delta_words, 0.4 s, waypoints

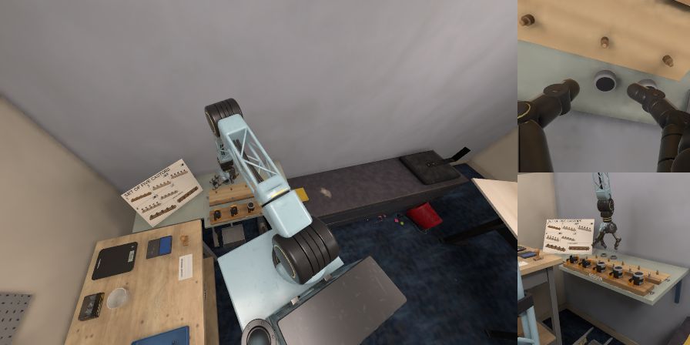R -231 1077 755, -8 98 18, -90 0 -44, 60, tips 0 -43 176, 30 122 159, 0 40 178, -30 122 159. Base. Camera 2048, 0 79 61, 100 0 0

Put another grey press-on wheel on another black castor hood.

R left 30 down 24 away 48 cw 1 open 1t500500500i500503497m500501500r500503497 B500500500
